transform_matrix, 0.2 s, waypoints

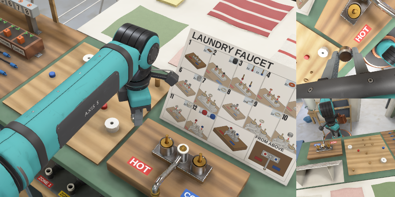R 522 -21 180, 0 1 -100, -75 -67 -1, 29. Camera 4 -327 873, 61 32 -72, 47 -88 0
matrix: 0.665 -0.746 -0.003 0.522 -0.746 -0.665 0.013 -0.021 -0.011 -0.006 -1.000 0.180; gripper: 0.029

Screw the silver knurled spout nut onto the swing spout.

matrix: 0.763 -0.647 -0.001 0.528 -0.647 -0.763 0.005 -0.089 -0.004 -0.003 -1.000 0.188; gripper: 0.018
